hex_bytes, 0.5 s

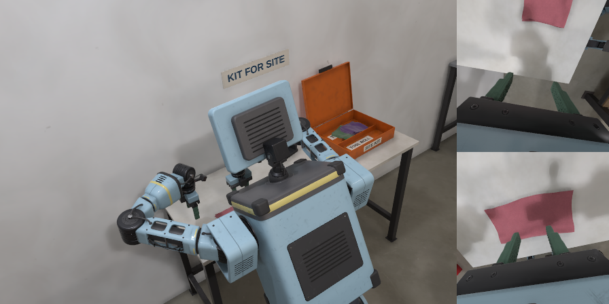R -84 1103 1252, 1 100 0, 87 -1 49, 51. L -296 1066 1133, -1 100 -1, 47 0 -88, 76. Base. Camera 1213, -7 56 82, 99 13 0

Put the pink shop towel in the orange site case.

7A77E6A238008008008858008008008008008004E6800800800
